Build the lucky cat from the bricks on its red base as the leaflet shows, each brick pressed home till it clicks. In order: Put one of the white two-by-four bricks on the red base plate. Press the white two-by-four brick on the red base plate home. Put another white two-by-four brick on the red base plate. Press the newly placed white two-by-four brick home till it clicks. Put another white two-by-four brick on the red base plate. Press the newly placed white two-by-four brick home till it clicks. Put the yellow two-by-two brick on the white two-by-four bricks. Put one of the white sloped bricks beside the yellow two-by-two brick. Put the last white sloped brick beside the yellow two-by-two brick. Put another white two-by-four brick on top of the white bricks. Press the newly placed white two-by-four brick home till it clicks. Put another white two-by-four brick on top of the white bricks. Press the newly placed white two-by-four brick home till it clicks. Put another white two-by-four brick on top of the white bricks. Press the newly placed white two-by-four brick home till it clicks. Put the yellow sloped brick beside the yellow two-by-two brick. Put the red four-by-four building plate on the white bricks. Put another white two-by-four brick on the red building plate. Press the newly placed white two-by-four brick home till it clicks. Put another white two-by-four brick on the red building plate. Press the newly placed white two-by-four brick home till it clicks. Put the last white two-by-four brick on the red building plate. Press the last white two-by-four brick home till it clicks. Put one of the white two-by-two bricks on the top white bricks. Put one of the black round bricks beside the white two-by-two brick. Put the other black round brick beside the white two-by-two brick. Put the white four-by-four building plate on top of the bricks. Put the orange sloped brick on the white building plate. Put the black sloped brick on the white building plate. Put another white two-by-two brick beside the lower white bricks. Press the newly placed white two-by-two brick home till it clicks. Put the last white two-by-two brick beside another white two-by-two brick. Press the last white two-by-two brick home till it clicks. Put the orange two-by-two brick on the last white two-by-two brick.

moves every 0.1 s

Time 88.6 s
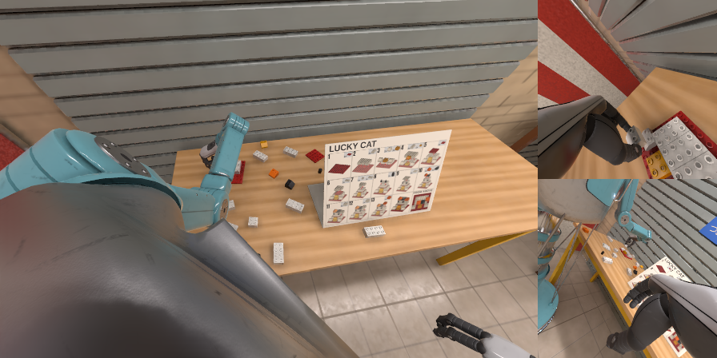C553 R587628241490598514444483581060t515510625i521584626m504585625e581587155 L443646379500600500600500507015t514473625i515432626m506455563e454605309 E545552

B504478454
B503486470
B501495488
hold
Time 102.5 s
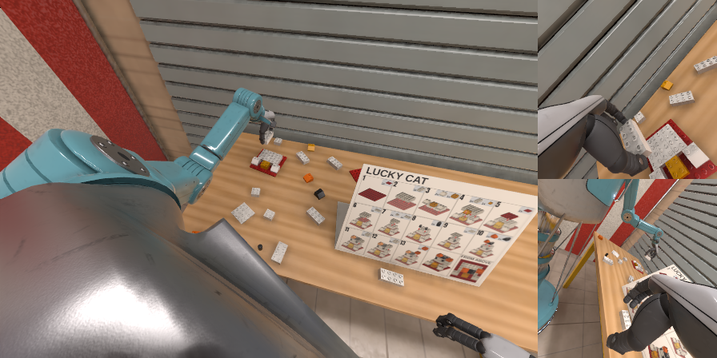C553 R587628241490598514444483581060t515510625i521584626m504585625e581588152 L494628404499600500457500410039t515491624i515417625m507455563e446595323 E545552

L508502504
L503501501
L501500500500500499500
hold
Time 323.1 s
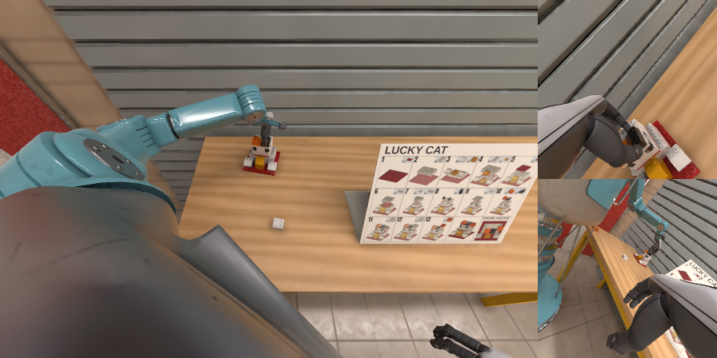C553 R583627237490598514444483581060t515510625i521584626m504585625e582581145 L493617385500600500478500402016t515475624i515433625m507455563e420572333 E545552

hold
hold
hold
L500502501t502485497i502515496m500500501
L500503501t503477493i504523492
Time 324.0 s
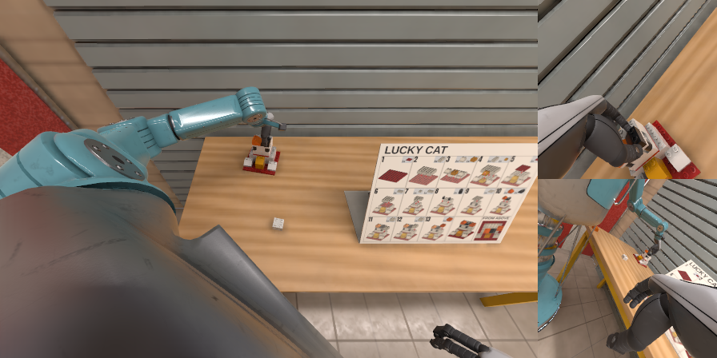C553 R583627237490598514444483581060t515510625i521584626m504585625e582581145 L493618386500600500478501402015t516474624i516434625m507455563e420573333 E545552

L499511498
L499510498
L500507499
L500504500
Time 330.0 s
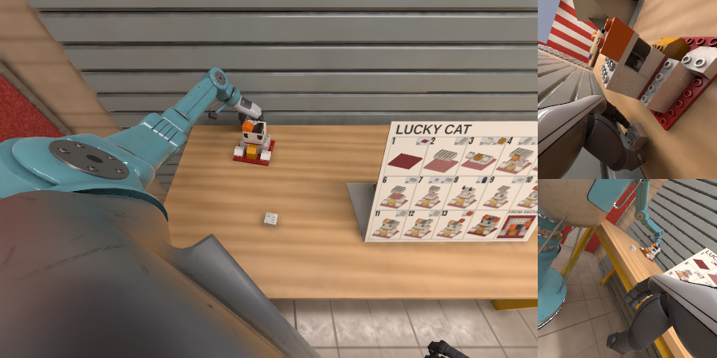C553 R577626231490599514444483581060t515510625i521584626m504585625e580575138 L481622411505594534401500516029t515484624i515423625m506456574e433574335 E545552

Lt500489500i500511500
Lt500488500i500512500
Lt500489500i501513500
Lt500499500i500502499
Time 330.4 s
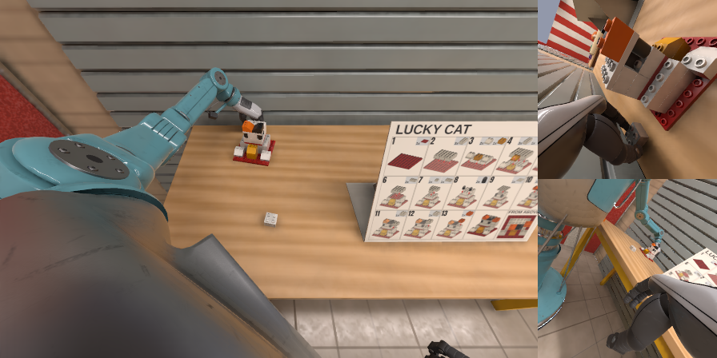C553 R577626231490599514444483581060t515510625i521584626m504585625e580575138 L481622411505594534401500516015t515475625i515432627m506456574e433574335 E545552

Lt500498499i501505498m500500499
Lt500493498i501509497m500500497
Lt501491498
L500495500t501490498i501509498m500500497
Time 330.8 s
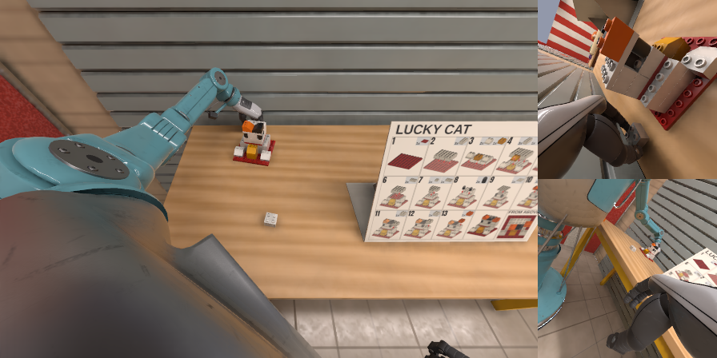C553 R577626231490599514444483581060t515510625i521584626m504585625e580575138 L481622411505594534401500516016t515476624i515433625m506456571e433574335 E545552

L500486500m500500497
L502475500500497500500m500500497
L506466499500491500500m500500497
L509464498500482500500
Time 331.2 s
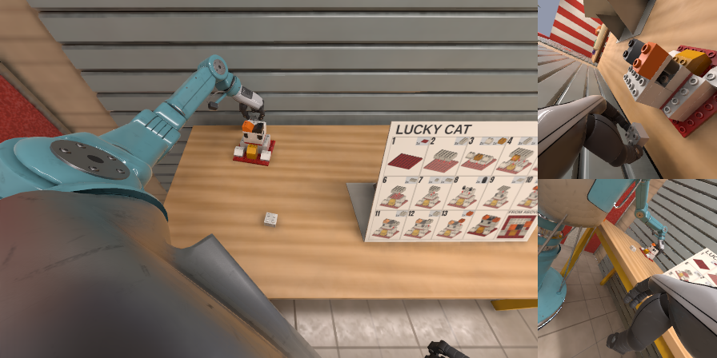C553 R577626231490599514444483581060t515510625i521584626m504585625e580575138 L482610411502594534400500506015t515475624i515433625m506456568e430573336 E545552

L512466497499471500500m500500497
L514470496499465500500
L515473497500463499500
L515475498500462499500m500500497
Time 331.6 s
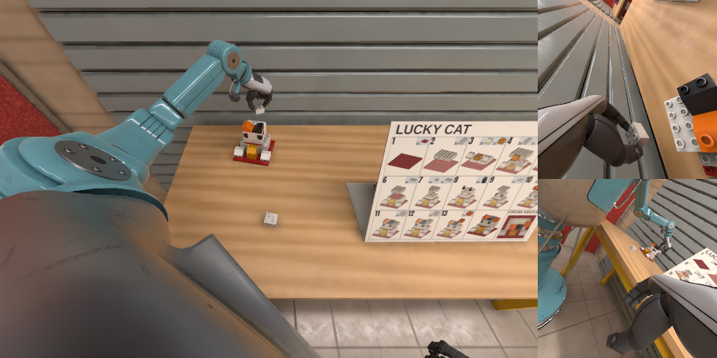C553 R577626231490599514444483581060t515510625i521584626m504585625e581575138 L487598410485594531410499457015t515475624i515433625m506456565e427572335 E545552

L515477498500462499500
L514477498500462500500
L514478499500462500500
L513479499501463500500
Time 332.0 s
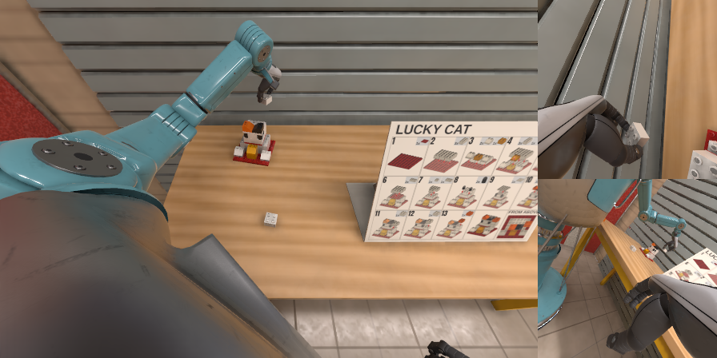C553 R577626231490599514444483581060t515510625i521584626m504585625e580575138 L493588408472594518446500416015t515475624i515433625m506456563e439571338 E545552

L512483499501467500500
L510489498500474500500
L508496499500483501500
L505501499500491501500
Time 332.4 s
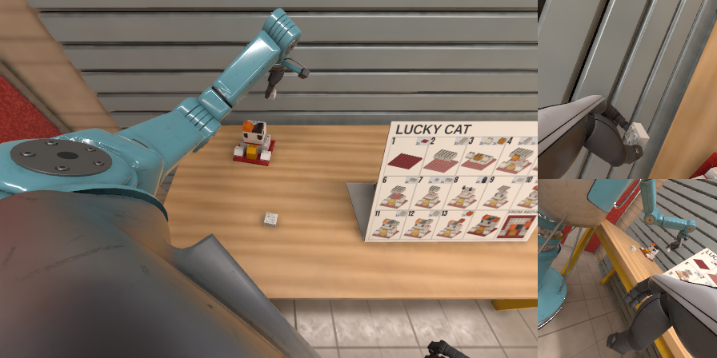C553 R577626231490599514444483581060t515510625i521584626m504585625e580575138 L496584407467594508477500403015t515475624i515433625m506456563e453569340 E545552

hold
hold
L500500500
hold
B497497500
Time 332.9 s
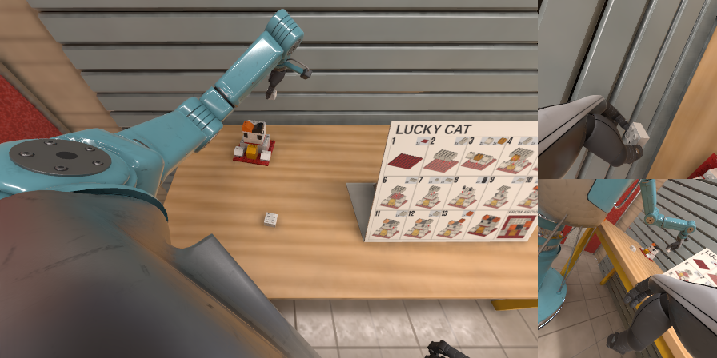C553 R577626231490599514444483581060t515510625i521584626m504585625e580575138 L497584407467594508478500402015t515475624i515433625m506456563e454569340 E545552

B488488500
B477477500
B468469500
B466467500
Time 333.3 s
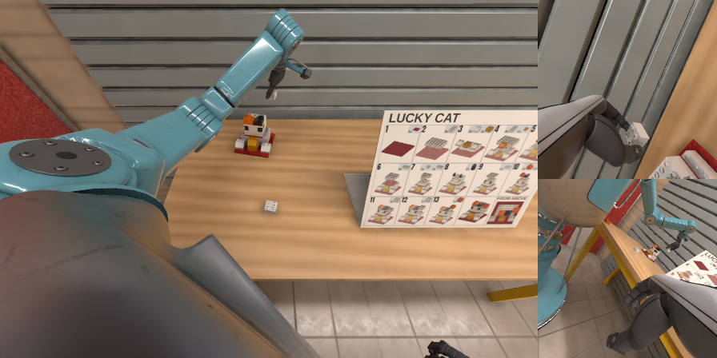C553 R577626231490599514444483581060t515510625i521584626m504585625e580575138 L497584407467594508478500402015t515475624i515433625m506456563e454569340 E545552

B469470500
B478478500
B490490500
hold
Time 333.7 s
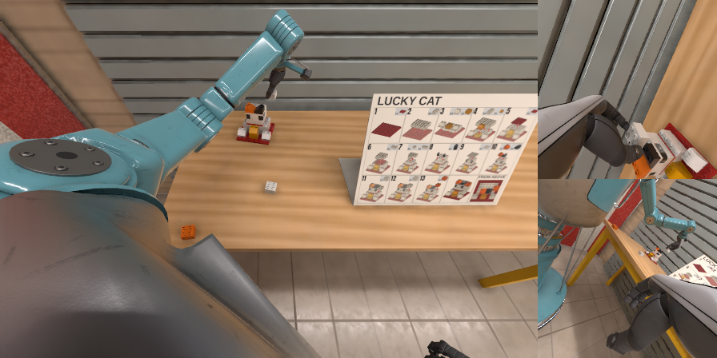C553 R577626232490598514444482581060t515510625i521584626m504585625e580575139 L497584407467594508478501402015t515475624i515433625m506456563e454569341 E545552

hold
hold
hold
hold
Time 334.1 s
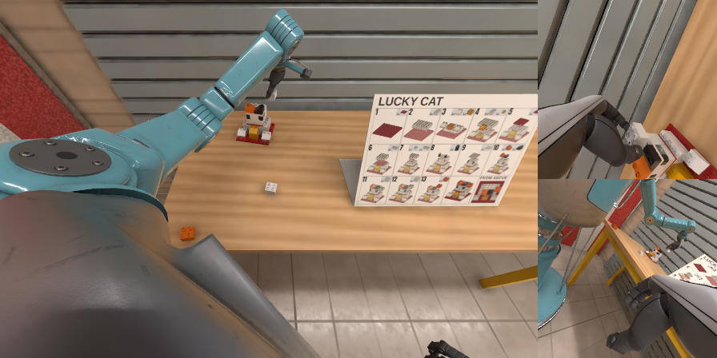C553 R577626231490599514444483581060t515510625i521584626m504585625e580575139 L497584407467594508478500402015t515475624i515433625m506456563e454569341 E545552

hold
L502495492
L504490481
L507489466
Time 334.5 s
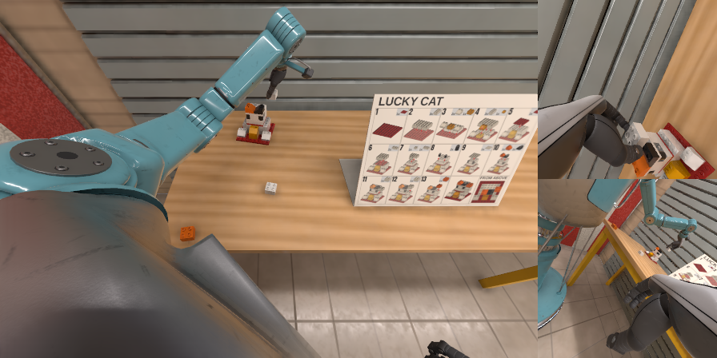C553 R577626231490599514444483581060t515510625i521584626m504585625e580575138 L497582404467594508478500402015t515475624i515433625m506456563e454569340 E545552

L509492456
L508501464
L505511483
L498522515
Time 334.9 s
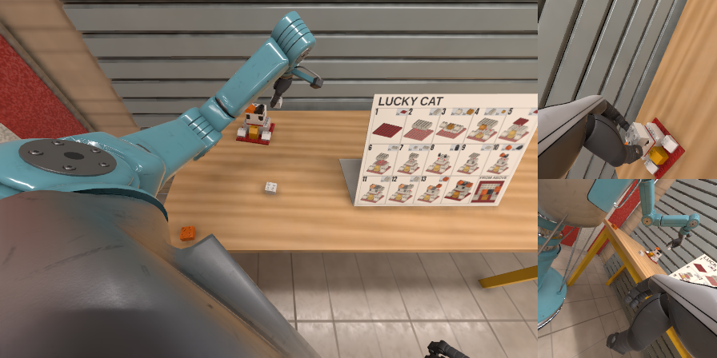C553 R577626231490599514444483581060t515510625i521584626m504585625e580575139 L500582390467594508478501403015t515475624i515433625m506456563e453574338 E545552

L493530539
L491536543
L493538534t502490498m500499500
L496532520
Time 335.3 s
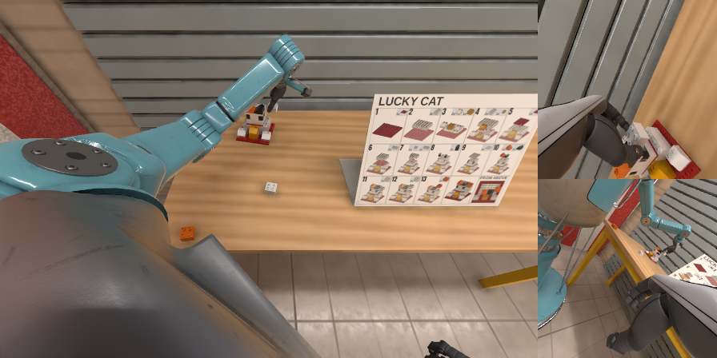C553 R577626231490599514444483581060t515510625i521584626m504585625e580575138 L498596405466594507478499402016t515475624i515433625m506456563e453575337 E545552

L498523508
L499512502
L500504501500500500500
hold
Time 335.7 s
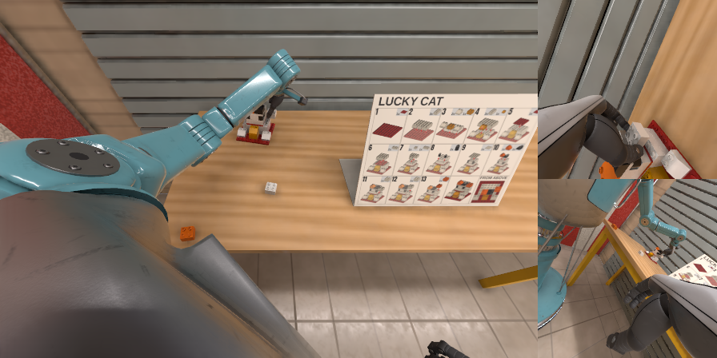C553 R577626231490599514444483581060t515510625i521584626m504585625e580575138 L497603407466594507478499402016t516475624i515433625m506455563e453576336 E545552

hold
hold
L497503502
L495507503
L496509502500501500500
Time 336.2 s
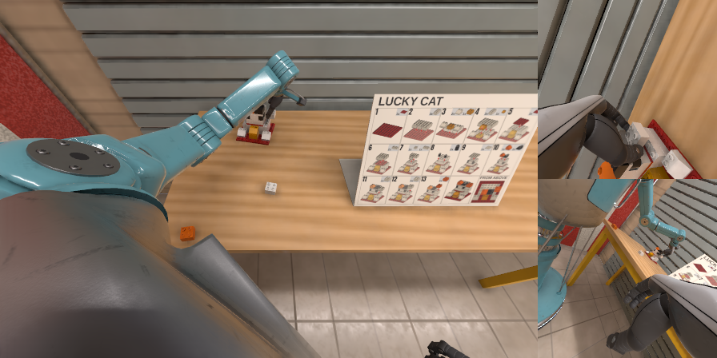C553 R577626231490599514444483581060t515510625i521584626m504585625e580575138 L496604408466594507478499402016t516475624i515433625m506455563e452577336 E545552

L498510501
L498509501
L498509500
L498507500
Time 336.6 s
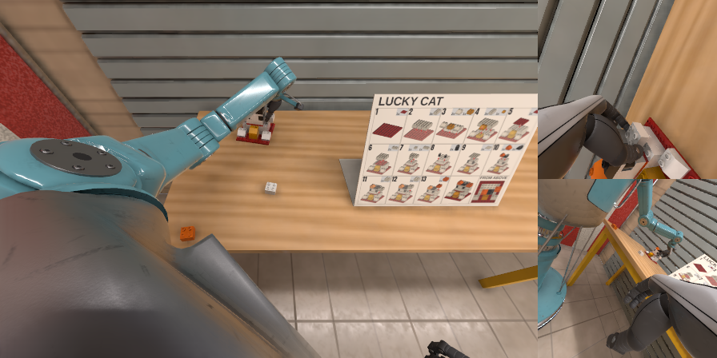C553 R577626231490599514444483581060t515510625i521584626m504585625e580575138 L495608408466594507477499403016t516475624i515433625m506455563e451578335 E545552

L498506501
hold
L500501501
L500500500
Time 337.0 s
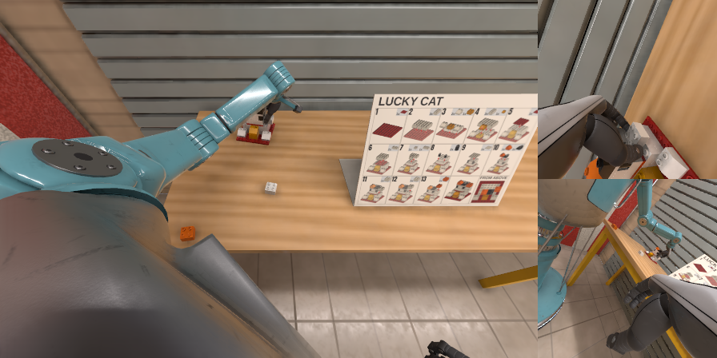C553 R577626231490599514444483581060t515510625i521584626m504585625e580575138 L495610409466594507477499403016t516475624i515433625m506455563e451579335 E545552

L499500498
L499500499
L500500501
Lt500490498
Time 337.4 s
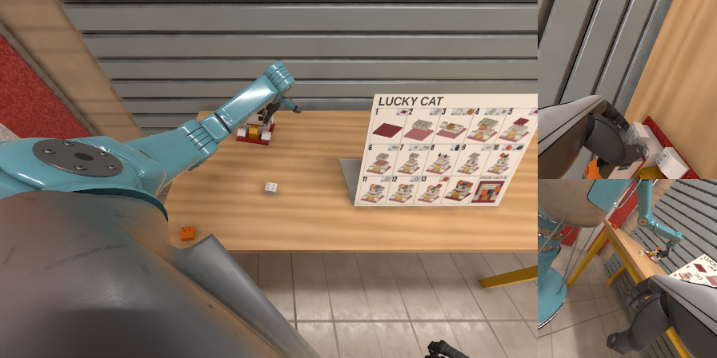C553 R577626231490599514444483581060t515510625i521584626m504585625e580575138 L495610409466594507477499403016t516475624i515433625m506455563e451579335 E545552

hold
hold
L501501500t500484495i502514496m500500501
L501503500t501476492i503522493
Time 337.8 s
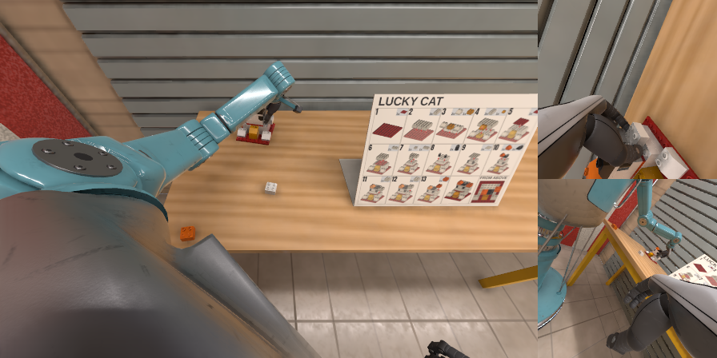C553 R577626231490599514444483581060t515510625i521584626m504585625e580575138 L495610409466594507477500403015t516475624i515433625m506455563e451579335 E545552

L500505500t502475492i504523492
L499506500i504524492
L498508499m500500499
L498509499
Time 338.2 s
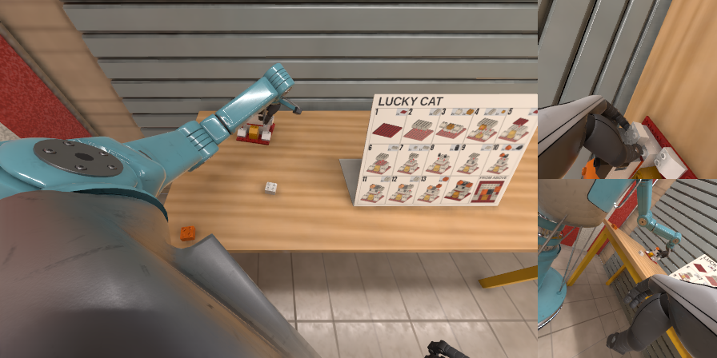C553 R577626231490599514444483581060t515510625i521584626m504585625e580575139 L495611409467594508477500403014t515474624i516433625m506455563e451579335 E545552

L498509499
hold
L499506500
L499504500
L499503500499500500500
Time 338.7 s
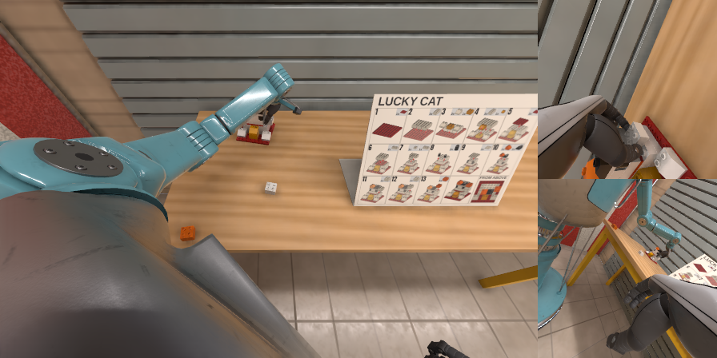C553 R577626231490598514444483581060t515510625i521584626m504585625e580575139 L495611409467594508477500403014t515474624i516434625m506455563e451579335 E545552

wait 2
L500502500t502480494i502520494
L500500500t502483495i502517495
L500499500t502485496i501514496
L500498501t501487497i501513497
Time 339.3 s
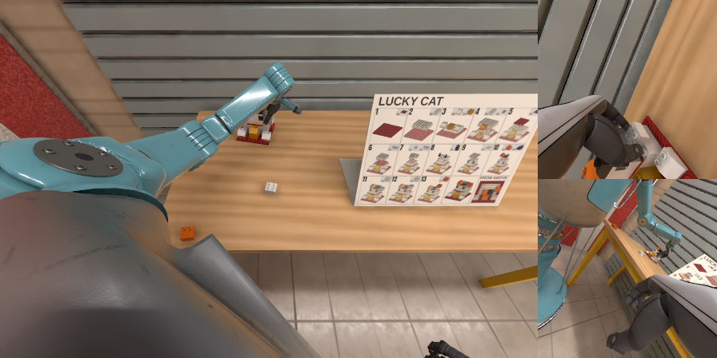C553 R577626231490599514444483581060t515510625i521584626m504585625e580575138 L495610409467594508477500403015t516474624i515433625m506455563e451579335 E545552

Lt501488497i501512497
Lt501489497i501511497
hold
Lt501490498
Lt500493498i501508498
L500499499t500497500i500503500
L500498499t500501500i500499500
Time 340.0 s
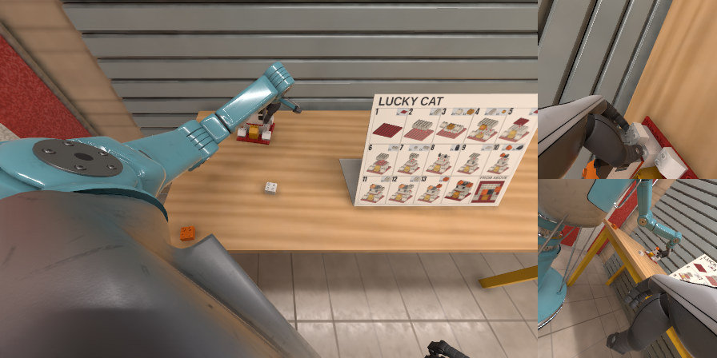C553 R577626231490599514444483581060t515510625i521584626m504585625e580575138 L495610409467594508477500403016t516475624i515433626m506455563e451579335 E545552

L500498500i500498500
Lt500501500i500498500
Lt500502500i500498500
L500498500t500506500i500494500m500500502
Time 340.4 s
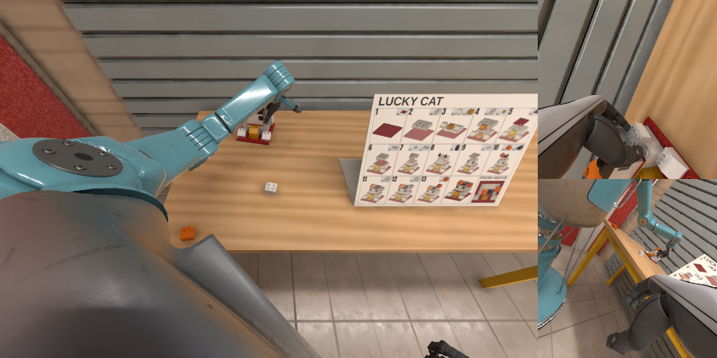C553 R577626231490599514444483581060t515510625i521584626m504585625e580575138 L495609409467594508477500403019t516477624i515430626m506455563e451579335 E545552

L500491500t500510500i500490500m500501506
L500483502t500508500
L502482510m500500506
L504487518m500500506
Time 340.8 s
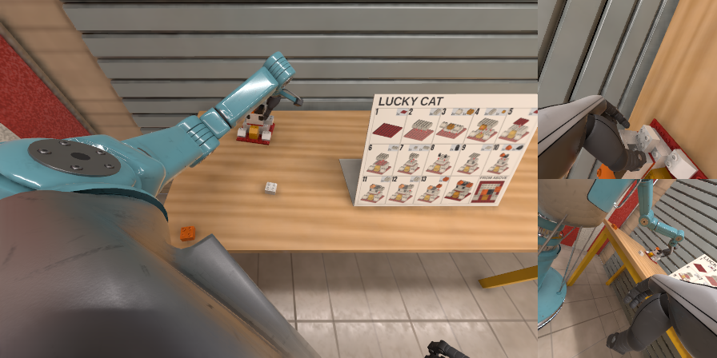C553 R577626231490599514444483581060t515510625i521584626m504585625e581575138 L495604411467594508477500403032t515485624i515421626m506456569e452576337 E545552

L505498518m500500505
L503507513
L501510507i501500500m500500502
L501508503
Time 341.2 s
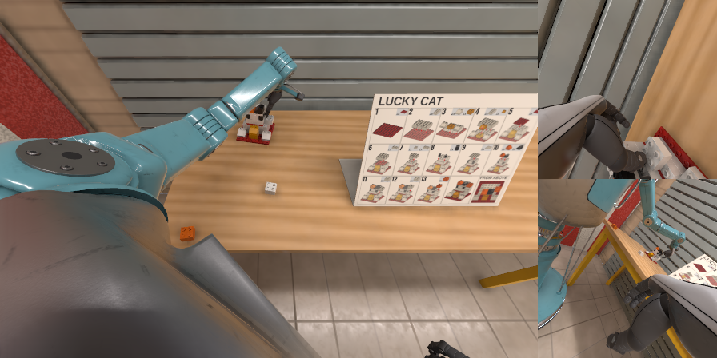C553 R577626231490599514444483581060t515510625i521584626m504585625e580575138 L496605416467594507477500403033t515486624i515421626m506456574e457573338 E545552

L500508500
L500509500
L499511500
L498513500
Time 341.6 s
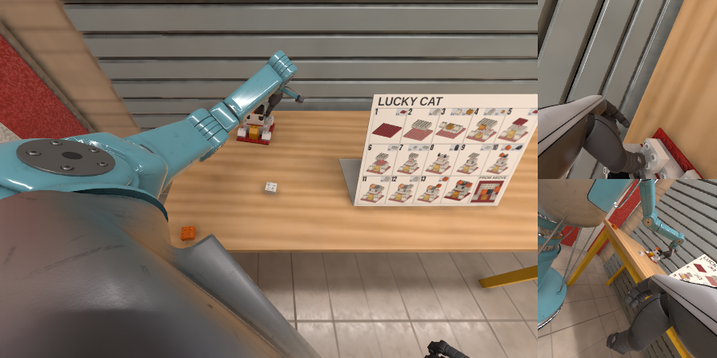C553 R577626231490598514444483581060t515510625i521584626m504585625e580575139 L497606417467594508477500403033t513487624i515421626m506456574e457574338 E545552

L497516500t503499501
L496518500
L495518500t505498501
Lt507498501
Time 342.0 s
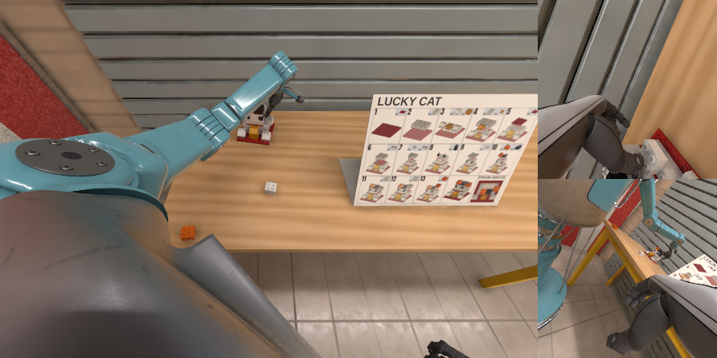C553 R577626232490598514444483581060t515510625i521584626m504585625e580575139 L497607417467594507477499403033t511487624i515421626m506456574e458573339 E545552

L495514500t508498501
L496509500
L496503500t509498501
L497498500
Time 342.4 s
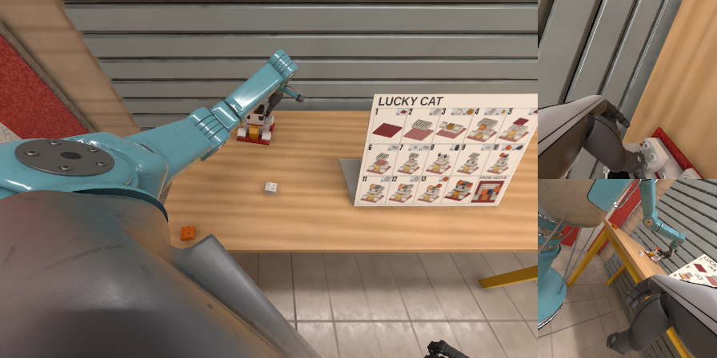C553 R577626231490599514444483581060t515510625i521584626m504585625e580575139 L497606416466594506477498403032t514485624i515421626m506456574e458573338 E545552

L499493500t507499501e494497502
L500489500t504499501
L500491500t497501500
Lt495501499
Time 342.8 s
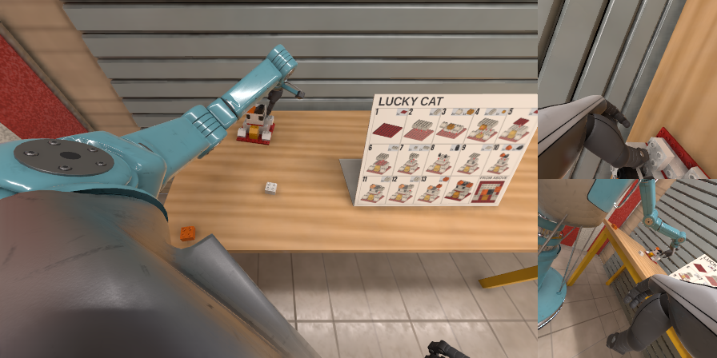C553 R577626231490599514444483581060t515510625i521584626m504585625e581575138 L496603416467594507477500403031t520484625i515421626m506456574e456572339 E545552

hold
hold
Ri500501500
Rt500497500i499504500m500495498
Rt500491501i498511501m500478489 L500500500
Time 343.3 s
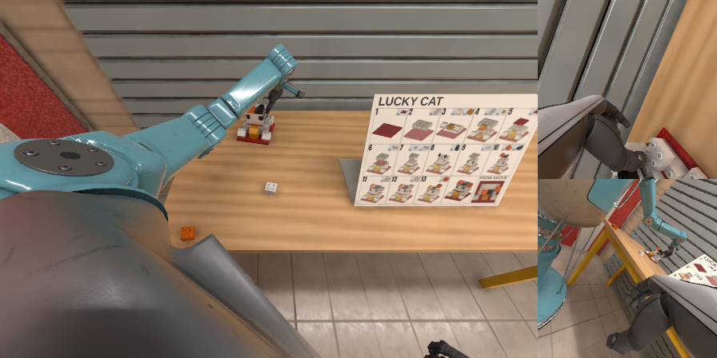C553 R577626231490599514444483581060t515509625i521585626m504584625e580575138 L497603416467594508477500403032t516485624i515421626m506456574e456572339 E545552

Rt500484500i496515500m501465472
Rt500482498i495514498m502466457
Rt500487497i496511497m502480464
Rt500493498m501493480
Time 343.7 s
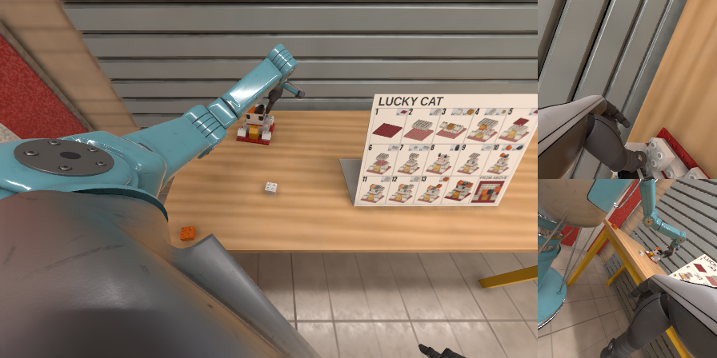C553 R577626231490599514444483581067t515491624i516601625m506545585e580575138 L497603416467594508477500403032t516485624i515421626m506456574e456572339 E545552

Rm500498493
Rm500500495
hold
Rm500500497
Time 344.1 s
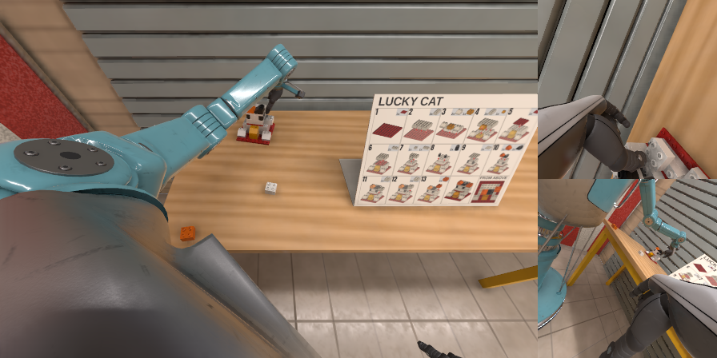C553 R577626231490599514444483581072t515488623i515605624m506544575e580575138 L497603416467594508477500403032t516485624i515421626m506456574e456572339 E545552

hold
hold
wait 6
R502493501t500510502i500489502 L501495494500501500500
R506485504499501501500t500516502i500483502 L502490486501503499500
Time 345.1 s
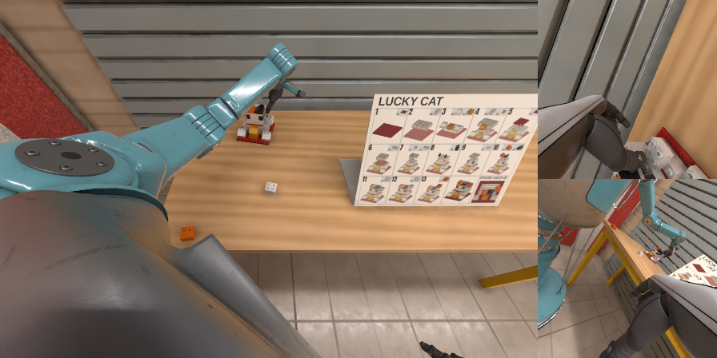C553 R577624231490599514444483581064t515492624i515600625m506543575e581574138 L497601415467594508476500403032t516485624i515421626m506456574e456572339 E545552

R515476509495504502500t500516501i500483501 L504488473502508495500
R523471514491508504500t500512500i500488500 L506489461504514492500
R531468518488511507500t500510500i500489500 L507491451504520489500
R535468521487513509500t500507500i500494500 L507493444504523487500
